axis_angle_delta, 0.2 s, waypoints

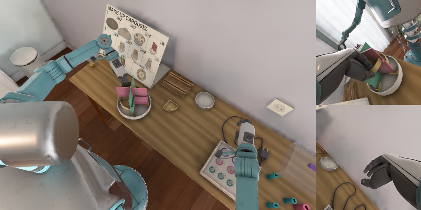R 601 -353 210, 48 13 -87, 84 22 50, 18, tips 15 30 124, 24 63 126, 6 63 126. L 485 227 149, -5 -23 -97, 24 94 -23, 4, tips 15 -37 125, 24 -57 125, 7 -56 125. Base. Camera 172 -249 923, 37 29 -88, 63 -78 1

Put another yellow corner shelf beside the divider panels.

right position: 0.0 0.0 0.0; gripper: 1.8; thumb: 0.0 0.0 0.0; index: 0.0 0.0 0.0; middle: 0.0 0.0 0.0
left position: 0.0 0.0 2.0; rotation: -0.18 -0.69 0.70 0.1; gripper: 1.5; thumb: 0.0 0.6 0.0; index: 0.0 -0.5 0.0; middle: 0.0 -0.6 0.0
base: 0.0 0.0 0.0
